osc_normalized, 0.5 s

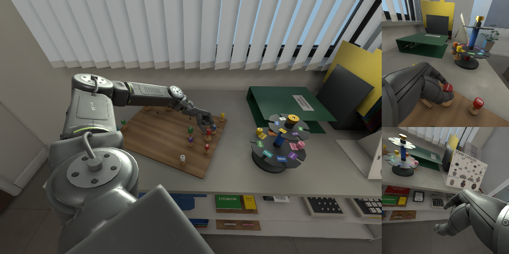R 423 -299 203, -7 26 -96, 97 25 0, 26, tips 13 13 104, 13 66 106, 5 37 62, -8 34 56, -18 33 50. L 467 367 71, -18 -68 -71, -97 25 0, 8, tips 12 -25 105, 13 -54 106, 5 -37 57, -8 -34 51, -18 -33 47. Base. Head 49 45. Camera 106 62 554, 46 54 -70, 76 -65 0

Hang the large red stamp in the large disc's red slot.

[-0.001, 0.000, 0.000, 0.000, 0.000, 0.000, 0.37, 0.000, 0.000, 0.000, 0.000, 0.000, 0.000, 0.000, 0.000, 0.000, 0.000, 0.000, 0.000, 0.000, 0.000, 0.000, 0.355, -0.280, 0.422, -0.003, -0.004, 0.194, 1.00, 0.000, 0.000, 0.000, 0.000, 0.000, 0.000, 0.000, -0.001, -0.008, 0.000, -0.006, -0.011, -0.001, -0.007, -0.010, 0.000, 0.000, 0.000, 0.000, 0.000]
